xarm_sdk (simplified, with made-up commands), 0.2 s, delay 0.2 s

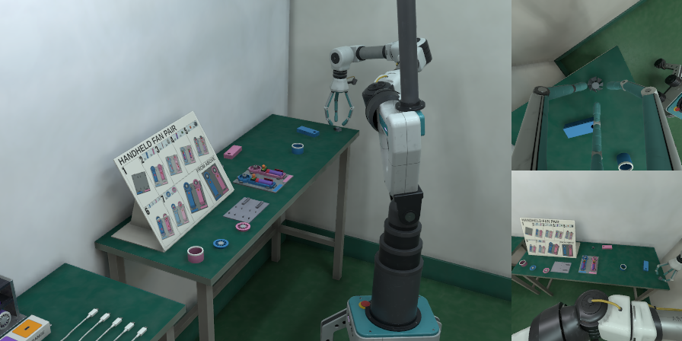R 108 -781 44, 1 1 -100, 2 100 1, 45, tips 0 -29 200, 26 14 199, -25 14 200. Base. Camera 551 1823 1097, -3 -90 -44, -100 3 0
arm.set_servo_cartesian([107.9, -780.9, 43.8, 179.5, 0.3, 179.0])
arm.set_gripper_position(219)
arm.move_thumb(0.0, -28.9, 199.6)
arm.move_index(25.5, 14.4, 199.3)
arm.move_middle(-24.6, 14.5, 199.9)
base.move(0.0, 0.0, 0.0)

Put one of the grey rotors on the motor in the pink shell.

arm.set_servo_cartesian([103.3, -785.8, 35.8, 179.8, -0.1, 179.0])
arm.move_thumb(0.0, -28.5, 199.5)
arm.move_index(25.5, 14.5, 199.2)
arm.move_middle(-24.9, 14.6, 200.0)
base.move(-0.2, 0.0, 0.0)
